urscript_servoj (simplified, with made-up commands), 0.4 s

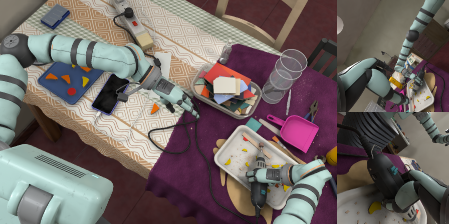R joints 86 48 -95 36 -62 106 23, 591 -277 23, 1 13 -99, -45 89 11, 24, tips 15 16 103, 18 52 103, 4 54 105. L joints 89 60 -61 106 126 -36 -20, 521 -9 274, 15 -50 -85, -12 84 -52, 49, tips 13 2 105, 13 -81 105, 5 -37 62. Torso joints 170. Base. Camera 126 -202 1155, 38 23 -90, 63 -77 7
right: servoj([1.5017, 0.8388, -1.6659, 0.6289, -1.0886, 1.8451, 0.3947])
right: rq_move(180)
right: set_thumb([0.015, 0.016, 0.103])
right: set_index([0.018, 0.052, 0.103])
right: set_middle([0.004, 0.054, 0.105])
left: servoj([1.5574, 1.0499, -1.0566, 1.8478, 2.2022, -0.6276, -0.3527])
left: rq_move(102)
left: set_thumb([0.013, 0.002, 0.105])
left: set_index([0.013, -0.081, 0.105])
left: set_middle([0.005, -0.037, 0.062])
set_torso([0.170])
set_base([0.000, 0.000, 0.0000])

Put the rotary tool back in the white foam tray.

right: servoj([1.5012, 0.8383, -1.6659, 0.6293, -1.0891, 1.8432, 0.3957])
right: rq_move(226)
right: set_thumb([0.015, 0.023, 0.102])
right: set_index([0.017, 0.047, 0.102])
right: set_middle([0.004, 0.053, 0.105])
left: servoj([1.5570, 1.0508, -1.0566, 1.8492, 2.2016, -0.6268, -0.3526])
left: rq_move(101)
